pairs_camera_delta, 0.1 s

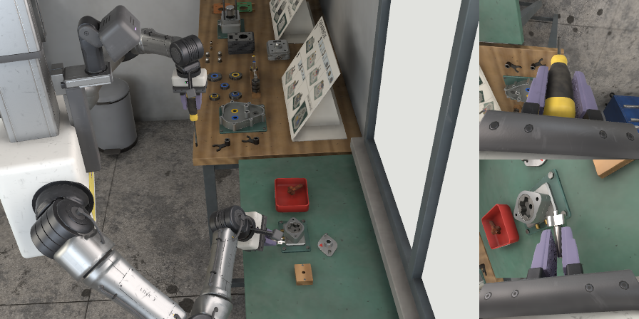R 79 218 1673, 62 35 70, -13 93 -34, 11. L -140 -168 1811, 4 78 62, -100 -1 8, 29. Base. Camera 1280, -4 -78 -62

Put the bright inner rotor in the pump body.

R: position x=+8 y=-7 z=+2 rotation rx=+7.6 ry=-1.1 rz=+6.6 grip=-11 | L: position x=+0 y=-1 z=+0 grip=-29 | base forward=+0 left=+0 turn_left=+0.0
